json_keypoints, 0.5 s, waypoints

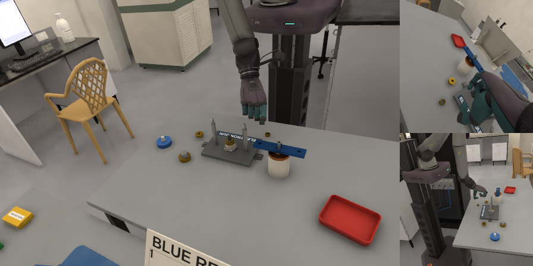R 401 98 82, 2 1 -100, 78 63 3, 22, tips 17 21 107, 17 73 108, 6 44 74, -10 40 63, -21 39 59. Base. Camera 1027 426 578, -58 -56 -60, -60 79 -15
{"arm": {"points": [398.2, 96.0, 202.2, 384.6, 84.5, 81.7, 417.1, 110.6, 82.7], "thumb": [16.9, 21.4, 106.8], "index": [16.7, 72.7, 108.0], "middle": [6.3, 43.8, 73.7], "ring": [-10.0, 40.2, 63.4], "little": [-21.4, 39.1, 58.7]}, "base": [0.0, 0.0, 0.000]}

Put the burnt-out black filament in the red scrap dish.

{"arm": {"points": [485.0, 44.3, 244.1, 473.6, 35.1, 123.2, 506.2, 61.5, 125.4], "thumb": [16.8, 21.5, 106.8], "index": [16.8, 73.0, 107.3], "middle": [6.3, 43.7, 73.5], "ring": [-9.9, 40.2, 65.9], "little": [-21.1, 39.0, 59.0]}, "base": [-0.2, 0.2, 0.000]}
